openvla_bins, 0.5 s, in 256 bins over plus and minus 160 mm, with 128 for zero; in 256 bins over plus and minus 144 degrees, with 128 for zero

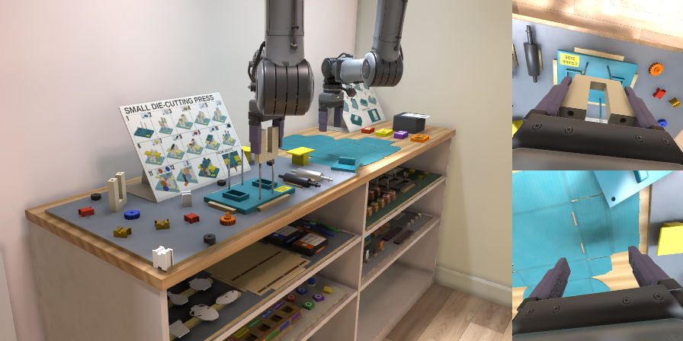R 271 -162 1699, 0 96 29, -63 22 -74, 94. L 28 -65 1215, -1 95 30, -64 23 -74, 80. Base. Camera 1307, 0 -96 -30

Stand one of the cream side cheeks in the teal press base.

128 128 128 128 128 128 255 128 166 140 128 128 128 189 128 128 128
